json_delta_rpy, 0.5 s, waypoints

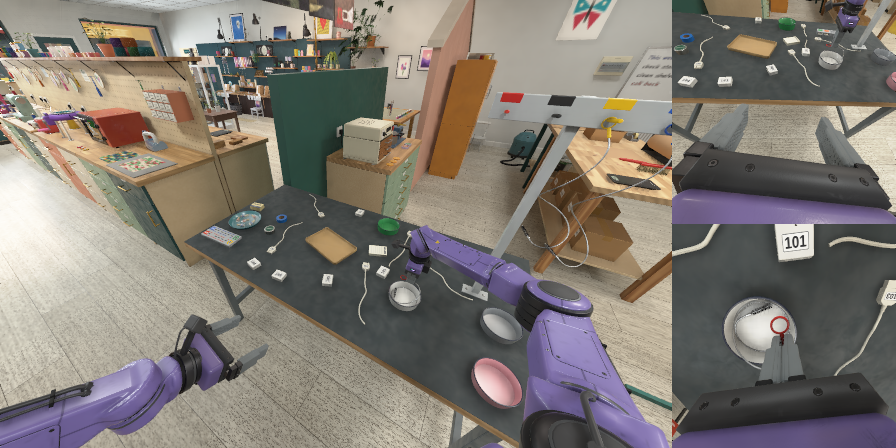R 562 -483 83, 6 -4 -100, 63 -78 7, 4. L 452 76 230, 49 -69 -53, -84 -53 -9, 94. Base. Camera 132 -30 753, 76 -27 -59, -34 -94 0

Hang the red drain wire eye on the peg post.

{"right": {"position": {"x": 5.5, "y": -3.9, "z": 202.1}, "rotation": {"roll": -5.5, "pitch": -22.9, "yaw": -24.6}, "grip": 0.00}, "left": {"position": {"x": -0.1, "y": 0.2, "z": -0.1}}, "base": {"forward": 0.2, "left": 0.0, "turn_left": 0.0}}
